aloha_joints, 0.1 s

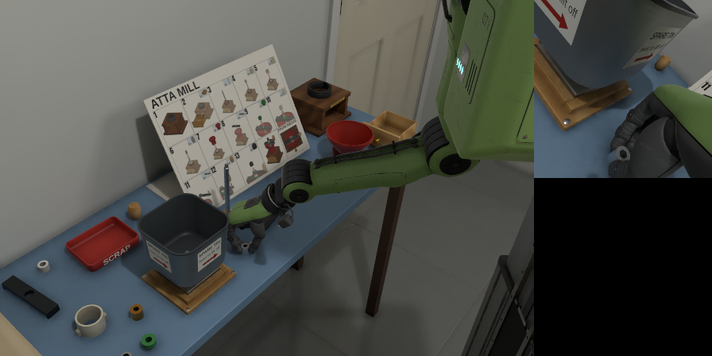R joints -10 12 84 -38 19, 411 -261 20, 0 0 -100, 97 -24 0, 9, tips 15 34 124, 24 59 125, 7 59 125, -10 43 56. Torso joints 911. Base. Camera 332 585 861, 3 -79 -61, -100 -6 2
[-0.172, 0.204, 1.461, -0.671, 0.339, 0.10, 0.015, 0.034, 0.124, 0.024, 0.059, 0.125, 0.007, 0.059, 0.125, -0.010, 0.043, 0.056, 0.911, 0.000, 0.000, 0.000]

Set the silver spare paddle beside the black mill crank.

[-0.173, 0.205, 1.464, -0.673, 0.340, 0.09, 0.015, 0.033, 0.124, 0.024, 0.059, 0.126, 0.007, 0.059, 0.125, -0.010, 0.042, 0.056, 0.911, 0.000, 0.000, 0.000]
